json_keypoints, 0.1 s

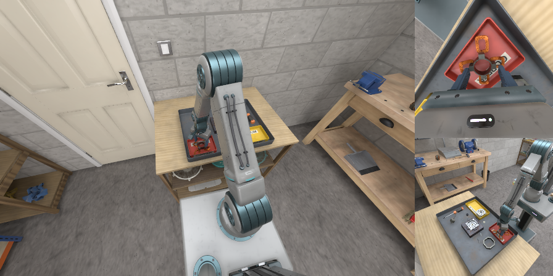R 498 67 57, 0 1 -100, 65 76 0, 66. Base. Camera -3 135 757, 60 -13 -79, -21 -98 0
{"arm": {"points": [498.6, 65.7, 177.0, 470.3, 33.9, 56.9, 526.0, 99.4, 57.2]}, "base": [0.0, 0.0, 0.000]}

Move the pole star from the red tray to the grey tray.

{"arm": {"points": [498.6, 65.7, 177.1, 467.0, 30.0, 57.0, 529.2, 103.2, 57.3]}}
